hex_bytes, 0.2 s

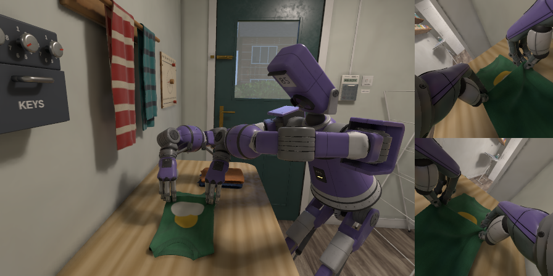R -116 371 712, 5 100 -6, 4 -6 -100, 1, tips 16 42 122, 22 58 126, 4 59 125, -12 52 122. L 14 372 704, -11 99 -3, 21 5 98, 0, tips 14 -42 123, 16 -57 126, 4 -56 125, -13 -50 122. Base. Camera 449, 0 21 98, 100 -2 0

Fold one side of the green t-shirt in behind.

8038067B7800800800FFF8008008008008008008008008008008008008007F07B48167F1803FFF800800800800800800800800800800800800800800800
